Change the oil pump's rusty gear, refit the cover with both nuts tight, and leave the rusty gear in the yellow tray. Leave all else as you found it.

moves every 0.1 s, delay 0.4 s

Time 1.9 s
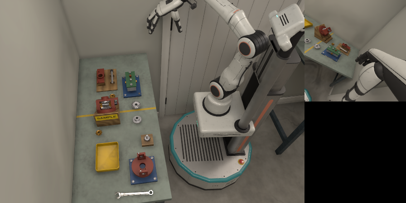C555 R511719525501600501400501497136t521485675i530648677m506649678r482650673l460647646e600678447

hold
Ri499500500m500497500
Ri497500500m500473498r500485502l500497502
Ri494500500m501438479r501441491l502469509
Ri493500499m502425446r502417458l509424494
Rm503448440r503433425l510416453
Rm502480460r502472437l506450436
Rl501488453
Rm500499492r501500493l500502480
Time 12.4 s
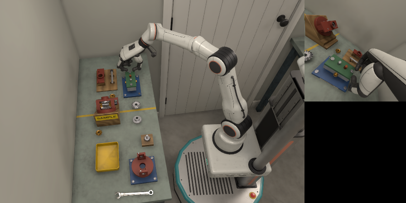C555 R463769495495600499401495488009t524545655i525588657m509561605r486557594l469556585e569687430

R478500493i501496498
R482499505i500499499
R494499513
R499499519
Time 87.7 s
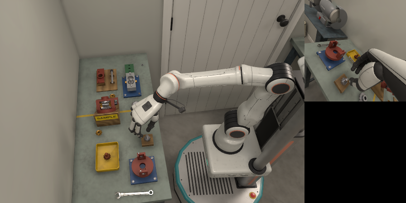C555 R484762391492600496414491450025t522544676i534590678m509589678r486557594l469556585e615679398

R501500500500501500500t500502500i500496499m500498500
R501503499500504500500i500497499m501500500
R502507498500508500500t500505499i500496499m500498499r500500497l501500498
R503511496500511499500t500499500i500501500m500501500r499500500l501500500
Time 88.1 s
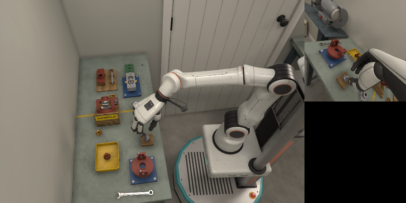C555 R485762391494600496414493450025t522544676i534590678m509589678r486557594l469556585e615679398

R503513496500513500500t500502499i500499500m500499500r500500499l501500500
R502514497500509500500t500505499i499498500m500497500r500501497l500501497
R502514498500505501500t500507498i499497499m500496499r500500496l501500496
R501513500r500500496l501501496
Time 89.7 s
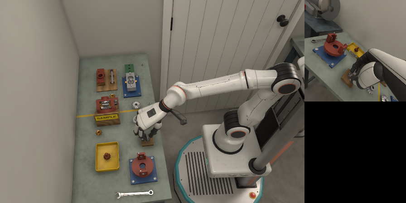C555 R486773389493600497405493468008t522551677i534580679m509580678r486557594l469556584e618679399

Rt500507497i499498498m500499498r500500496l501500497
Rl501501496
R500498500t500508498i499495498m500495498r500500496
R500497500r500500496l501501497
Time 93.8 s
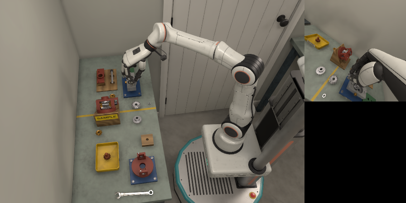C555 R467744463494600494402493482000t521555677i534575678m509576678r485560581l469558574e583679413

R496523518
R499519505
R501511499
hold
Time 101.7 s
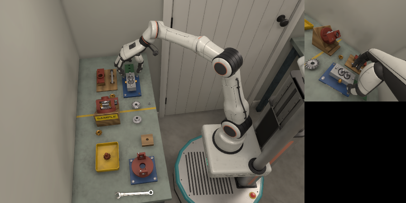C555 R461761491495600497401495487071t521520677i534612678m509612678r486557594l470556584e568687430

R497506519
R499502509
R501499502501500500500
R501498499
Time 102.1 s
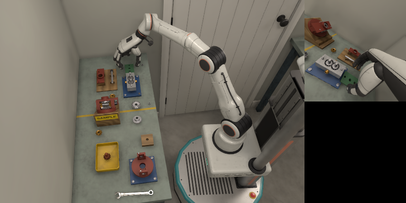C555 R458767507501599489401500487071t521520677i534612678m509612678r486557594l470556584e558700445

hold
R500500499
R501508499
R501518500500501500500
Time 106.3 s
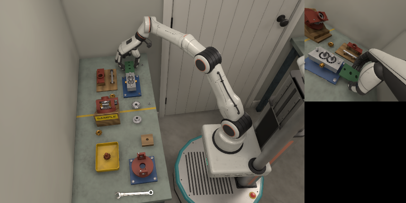C555 R458774510502599490401501488050t521530676i533601678m509602678r486561580l469559572e557702447

R505478462503500501500
R506489452504500501500
R507496451505500500500
R507499453504499500500
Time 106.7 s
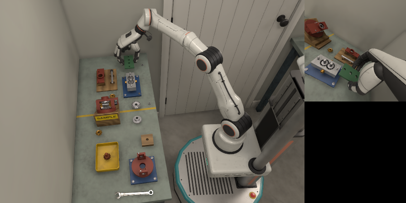C555 R458759507501600491401500489050t521530676i533601678m509601678r486561580l469559572e559698444

R507501459503499501500
R505506472
R503509486501500500500
R501507496
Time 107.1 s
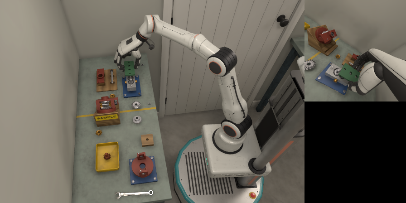C555 R461757487500600498401500488050t522530676i533601678m509601678r486561580l469559572e569686427

hold
hold
hold
R501500500
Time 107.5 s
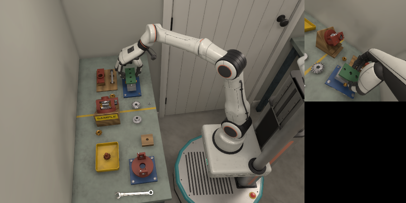C555 R462760479499600500401499488050t522530676i533601678m509601678r486561580l469559572e573683421

R500501501500499500500
hold
R501501500
R501501499
R501501499
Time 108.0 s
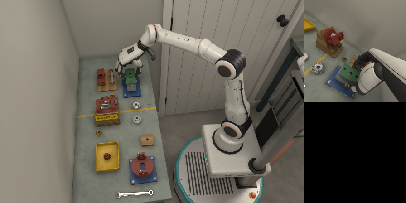C555 R462761479499600500401499488050t522530676i533601678m509601678r486561580l469559572e572683422

R501502499
R501502500
R501502500
R501502500
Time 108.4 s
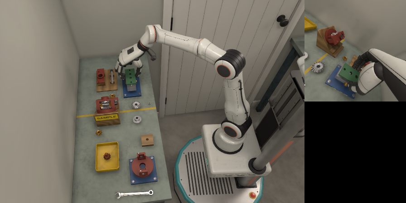C555 R462762479499600500401499487050t522530676i533601678m509601678r486561580l469559572e572683422

R501503499
R501503499
hold
hold
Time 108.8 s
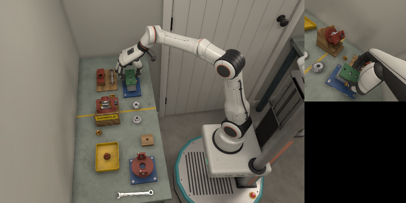C555 R462763479499600500401499487050t522530676i533601678m509601678r486561580l469559572e572683422

hold
hold
R501500499
R501501499
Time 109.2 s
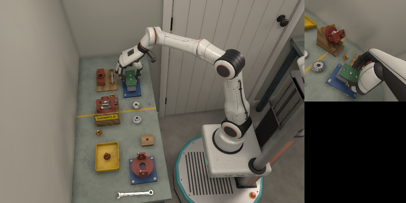C555 R462765479499600500401499487050t522530676i533601678m509601678r486561580l469559572e572683422

R501502499
R500503499
R500504499
R501503500
R501502500
R501501499
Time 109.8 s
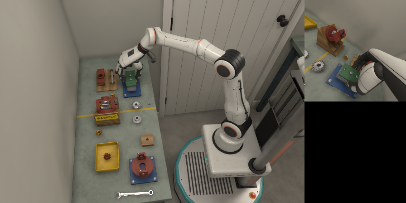C555 R462766479499600500401499487050t522530676i533601678m509601678r486561580l469559572e572683422

Rt500525495i499487497
hold
hold
R501500500t501513498i500494499m500494499
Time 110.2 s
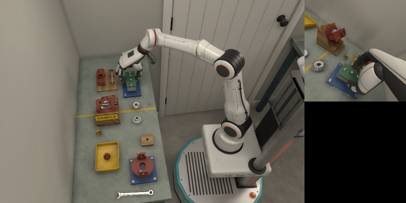C555 R462767479499600500401499487050t522530676i533601678m509601678r486561580l469559572e571684422

Rt501500500i500501500m500499500
Rt500499500m500501500
Rt500499500i499502500m500502500
Rt500499500i500502500m500502500
R501498499t500498500i500503500m500503500
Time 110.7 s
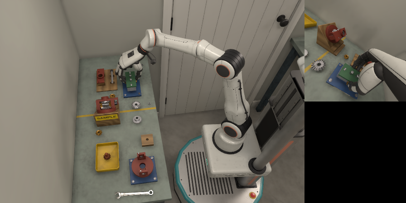C555 R462767479499600500401499487053t521528677i534602678m509602678r486561580l469559572e571683422

R501493499t500492500i500508500m500508500r500497504l501498504
R501486499t500493500i500508500r500495505l500498505
R501479500t500496500m500505500r500498508l501498508
R500475500r500499505l501499506
R500478500r500499504l500500504
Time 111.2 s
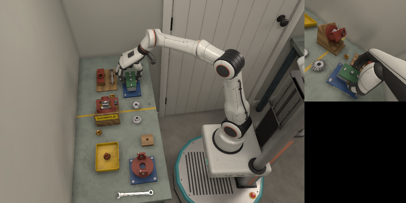C555 R462767479499600500401499487058t521526677i533605678m509606678r486561580l469559572e572683422

R501484499r500500503l500500502
R501492499r500500503l500500503
Rr500500503l501500502
Rr500500503
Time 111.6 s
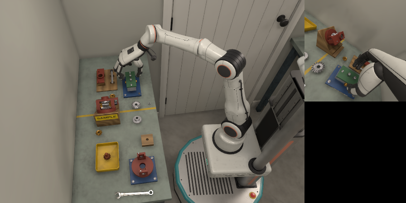C555 R462758479499600500401499487071t521520677i533612678m509612678r486557588l470556581e573683422

R501499500l501499501
hold
hold
Rt500499500i500502500m500499499
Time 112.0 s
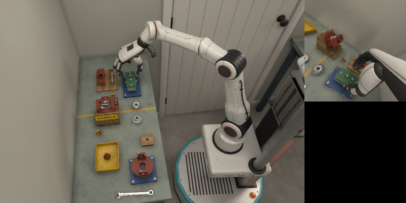C555 R462756479499600500401499487071t521520677i533612678m509612678r486556592l469556584e573683421

Rt500492502i498511502m499485493
Rt500480502i494521502m498463472
Rt500473499i490529498m499456446
Rt501477497i492518497m501471442
Rt500484497i494512497m502489463
Rm501498486
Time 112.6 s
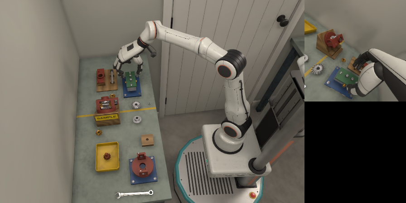C555 R462756479499600500401499487075t521514678i532621680m508601672r486557594l470555585e573683421

Rm500499495
hold
R501499500t500506502i500492502
R503503506500504501500t500512502i500486502
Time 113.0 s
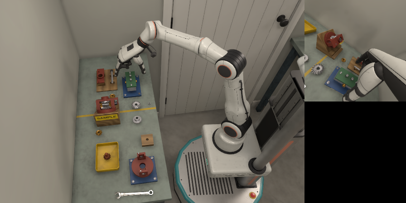C555 R462756479499600500401499487098t521485675i522646677m509562609r486557594l470555585e573683421

R506507514500510501500t500515501i500484501
R510511521500514501500t500511500i500488500
R511512524500516501500t500508499i500489500
R511513525501517500500t500510500i500488500
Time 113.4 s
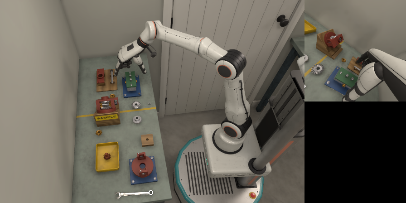C555 R462756480499600500401499489088t521491677i521639678m509561606r486557594l470555585e573683421

R511513525501516500500t500511500i500488500
R511514525501517501500t500511500i500488495
R511514525501517501500t500510500i500488487
R511514525501517500500t500509497i502488480
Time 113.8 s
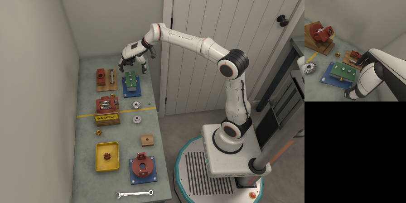C555 R466762490498600500401498512065t521505677i521622678m509561606r486557594l470555585e575682421

R511514526501517500500t500509491i502490485
R510514525502516500500t501510483i502491493
R511514525502517500500t501507485i502491498
R511514525502517500500t501505488i501494499
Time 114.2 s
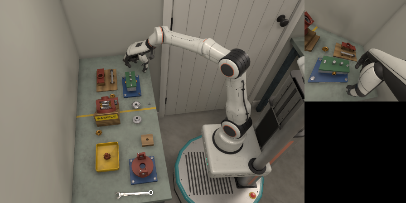C555 R471768502497600500407497537042t521519676i522603664m509561606r486557594l470555585e576682422

R511513525502516500500t501508494i500495500
R510513525501517500500t501510497
R510513525501516500500t501509499
R508511521502513500500t501506500m500501500
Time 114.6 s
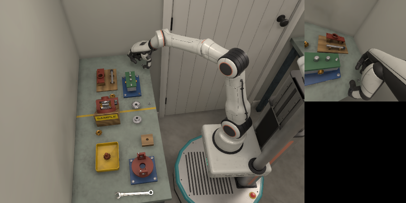C555 R475774513497600502419496559025t523531658i525592656m509561606r486557594l470555585e575683424

R507508515502510500500t500502500
R504504508502506500500t500502500
Rt500499499i500498499
Rt501502498i501495498m500500498r500501498l500500498
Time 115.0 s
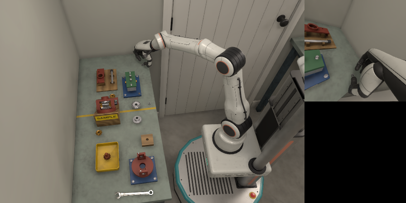C555 R479780524497600503435496576013t524541655i525590657m509561605r486557594l470555585e573685427

Rt501500500i500499500m500500501r500501500l500501500
R500499499t500503499i500497499m500500499r500500499l500500499
R498505497t500501501i500501501m500500501r500500501l500500501
R496512495
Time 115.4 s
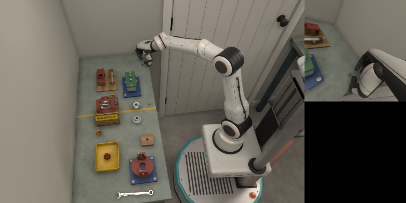C555 R480782526497600504439495579011t524543654i525588656m509562604r486557593l470555584e572685428

R497514496
R499511498
R501505499
R501501499
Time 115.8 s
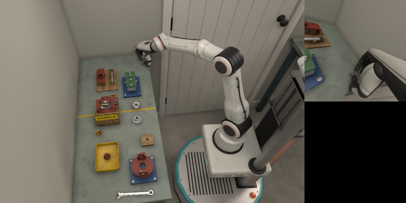C555 R479784525497600504439494579009t525544654i525588657m509561605r486557593l469555584e571685428

hold
hold
Rt500505500i500495500
hold
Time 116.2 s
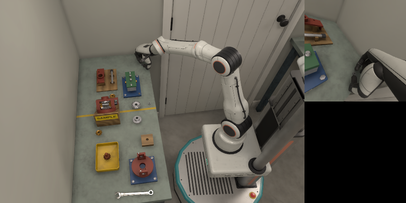C555 R478788525497600504439494579010t525544655i525589657m509561605r486557594l469556585e570686429

Rt500504500i501494500
Rt500503500i501494500
Ri501494500
Rt499503500i500494500
Rt500499500i500499499
Rt500501499i500498498m500500499r500500499l501500499
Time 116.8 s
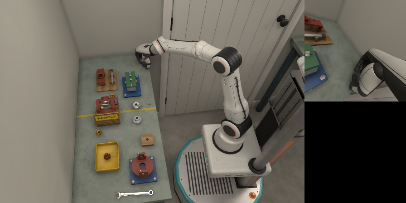C555 R478787525497600504439494579002t525549655i526583657m509561605r486557594l469556585e570686429

Rt501503498i501497497m500500496r500500496l501501497
Rm500500495l501500496
Rt500504499i500497499m500500495r500500496l500500496
Ri500496499m500500496r500500496l500500497
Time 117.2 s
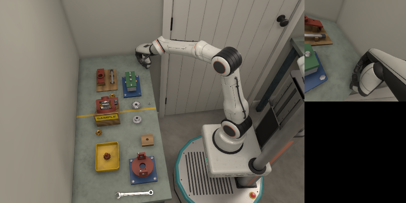C555 R478787525497600505439494579000t524550655i526579657m509561605r486557594l469556585e571686429

R501499499t501505498m500500496r499500496l501501497
Rt501506498i501495498m500500496r499501496l501501497
Rt501507497i501494497m500500496r500501496l501501497
R500499500m500500496r500501496l500501497
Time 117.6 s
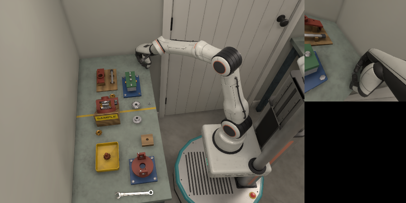C555 R478787525497600505439494579000t524551654i526578656m509562599r486557589l470556580e571686429

R500498500
Rm500501497r499501497l500501498
R501497499
R501497499m500502498r500502498l500501498
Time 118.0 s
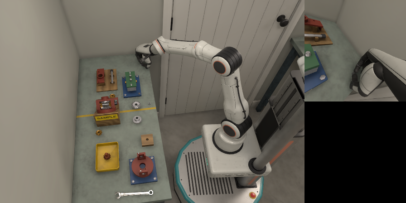C555 R478787525497600504439494579000t524551655i526578657m509562594r486558584l470557576e571686429

R501496499
R500495499
R500492499r499502499
R501491499
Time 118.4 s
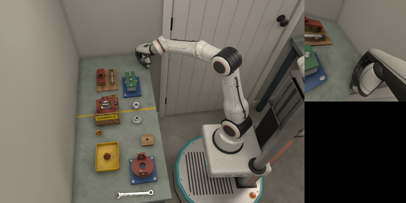C555 R478787525497600505439494579000t524551655i526578657m509563590r486558581l469559573e571686429

R501493499
hold
hold
R498492495500496500500
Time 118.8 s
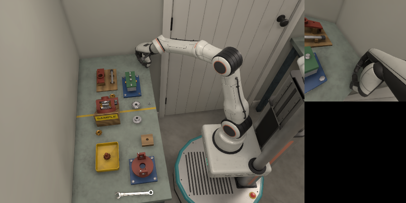C555 R478784525497600505439494579000t524551655i526578657m509564589r486561579l469559572e571685428

R495485489500490500500
R491482482500484500500
R488483476499479500500
R486483472499476500500
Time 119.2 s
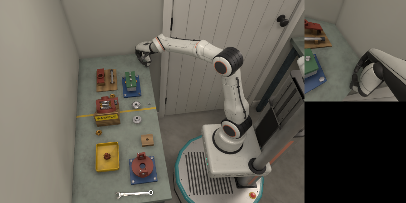C555 R478783524497600504439495579000t524551655i526578657m509564589r485561579l469559572e572685427

R485483472499475501500
R485483472499475502500
R485483472499475501500
R485484472499475501500
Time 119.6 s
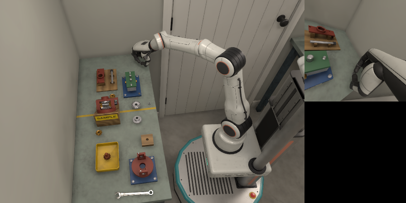C555 R474776516497600504420495560000t524551655i526578657m509564589r485561579l469559572e574684425

R485484472499475501500
R487485473498476501500
R487487474498478500500
R491496482499484500500
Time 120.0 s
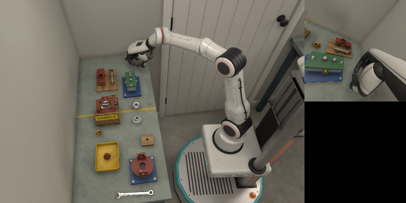C555 R467769504496600503404495526000t524551655i526578657m509564589r485561579l469559572e573684426

R495504489499490500500
R498504495
R500501498
R501500499499500501500
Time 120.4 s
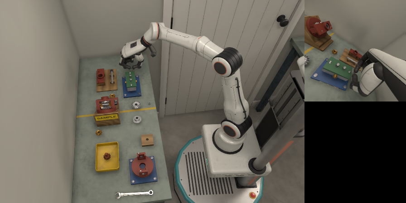C555 R461764493495600501400495493000t524551655i526578657m509564589r485561579l469559572e569686428

hold
hold
R501500501
R501502502
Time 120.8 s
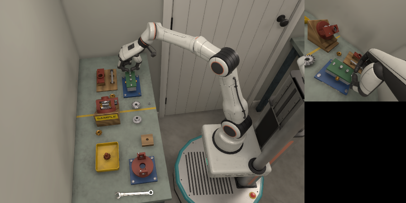C555 R460765491495600500401495487000t524551655i526578657m509564589r485561579l469559572e568687429

R501502501
R501502500
R501501499
R501501499
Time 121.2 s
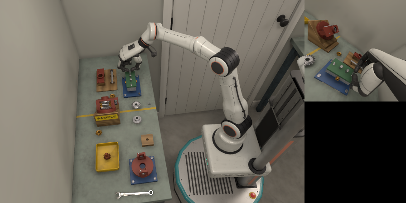C555 R460766491495600499401494487000t524551655i526578657m509564589r485561579l469559572e568687429

R500501499i501495498
hold
hold
Rt501505498i501493497
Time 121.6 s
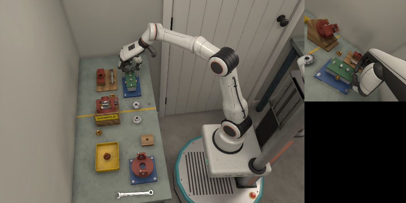C555 R460767492494600499401494487000t524551655i526578657m509564589r485561579l469559572e568687430

R501500499t501504498i501495497
Rt500501499i500498499
Rt500499500i500501500
Ri500502500
